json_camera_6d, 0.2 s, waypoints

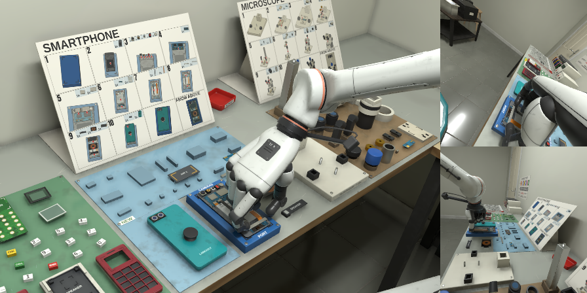R 76 154 1039, -10 82 57, -74 32 -59, 31, tips 22 30 158, 22 103 160, 9 62 105, -14 57 94, -30 55 85. Base. Camera 740, 11 -82 -57
{"arm": {"position": [0.076, 0.154, 1.039], "rotation": [0.663, 0.481, -0.574, -0.741, 0.317, -0.591], "gripper": 0.031, "thumb": [0.022, 0.030, 0.158], "index": [0.022, 0.103, 0.160], "middle": [0.009, 0.062, 0.105], "ring": [-0.014, 0.057, 0.094], "little": [-0.030, 0.055, 0.085]}, "base": [0.000, 0.000, 0.000]}

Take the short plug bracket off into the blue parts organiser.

{"arm": {"position": [0.075, 0.161, 1.044], "rotation": [0.666, 0.478, -0.573, -0.739, 0.317, -0.594], "gripper": 0.027, "thumb": [0.023, 0.032, 0.155], "index": [0.023, 0.101, 0.157], "middle": [0.009, 0.062, 0.106], "ring": [-0.014, 0.057, 0.094], "little": [-0.030, 0.056, 0.084]}, "base": [0.000, 0.000, 0.000]}
